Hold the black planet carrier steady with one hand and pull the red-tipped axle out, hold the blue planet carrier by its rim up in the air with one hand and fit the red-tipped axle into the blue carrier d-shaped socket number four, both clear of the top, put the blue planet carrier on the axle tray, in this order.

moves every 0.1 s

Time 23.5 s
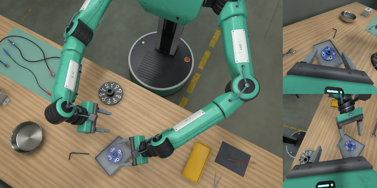C572 R468699284560580498497500400060e433678376 L476722255419558489486501599083e596675313

L519485505e516494500
L508494503e506500501
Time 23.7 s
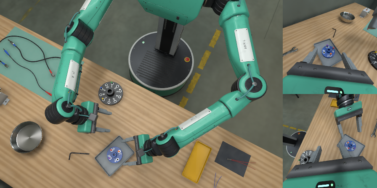C572 R468699284560580498497500400060e433678376 L479720256419558489487500599083e601673313

Le499502500
hold
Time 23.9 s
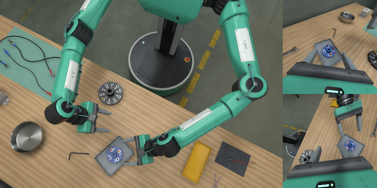C572 R468699284560580498497500400060e433678376 L480720256419558489487500599083e601672313

hold
hold
